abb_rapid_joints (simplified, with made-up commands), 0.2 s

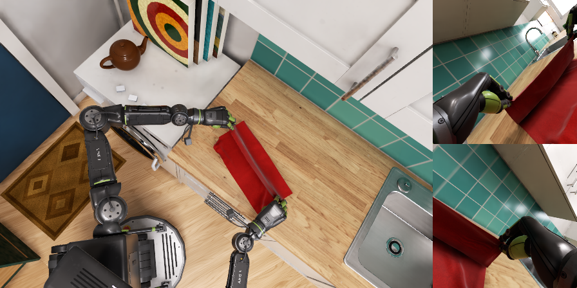R joints 82 2 -87 75 -3 -40 86, 640 190 1017, 65 40 -65, 54 35 76, 0, tips 14 40 124, 26 48 125, 3 45 125, -10 43 56, -22 42 51. L joints 71 100 -76 103 123 -7 -32, 503 507 1019, 66 -6 -75, -74 9 -66, 0, tips 15 -40 125, 24 -48 125, 6 -49 126, -10 -43 56, -22 -42 51. Torso joints 352. Camera 279 129 2083, 14 28 -95, 98 -14 10
T_ROB_R: MoveAbsJ [82.1,2.5,-87.4,74.6,-3.4,-39.7,85.6], v10, fine, tool0;
T_ROB_R: g_MoveTo 0.0;
T_ROB_R: Set_thumb [14.3,40.0,124.1];
T_ROB_R: Set_index [25.8,48.4,125.2];
T_ROB_R: Set_middle [2.6,45.5,124.8];
T_ROB_R: Set_ring [-10.0,42.9,56.0];
T_ROB_R: Set_little [-21.8,42.0,51.0];
T_ROB_L: MoveAbsJ [70.6,100.5,-76.0,103.0,122.6,-6.6,-32.0], v10, fine, tool0;
T_ROB_L: g_MoveTo 0.0;
T_ROB_L: Set_thumb [14.9,-39.7,125.5];
T_ROB_L: Set_index [24.4,-48.2,125.0];
T_ROB_L: Set_middle [5.5,-49.2,126.2];
T_ROB_L: Set_ring [-9.8,-43.1,56.2];
T_ROB_L: Set_little [-21.9,-41.8,51.1];
Set_torso [352.0];

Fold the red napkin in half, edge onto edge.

T_ROB_R: MoveAbsJ [81.6,3.3,-87.7,76.7,-3.0,-40.9,85.2], v60, fine, tool0;
T_ROB_R: Set_thumb [17.0,57.8,117.2];
T_ROB_R: Set_index [21.2,39.0,121.2];
T_ROB_R: Set_middle [4.9,39.0,121.4];
T_ROB_R: Set_ring [-10.1,43.1,55.8];
T_ROB_R: Set_little [-21.1,41.1,51.7];
T_ROB_L: MoveAbsJ [71.6,101.2,-78.0,104.3,123.7,-6.2,-33.4], v60, fine, tool0;
T_ROB_L: Set_thumb [16.2,-52.6,121.4];
T_ROB_L: Set_index [22.7,-44.0,123.3];
T_ROB_L: Set_middle [5.3,-43.5,123.4];
T_ROB_L: Set_ring [-9.9,-43.2,55.9];
T_ROB_L: Set_little [-21.6,-41.8,51.2];
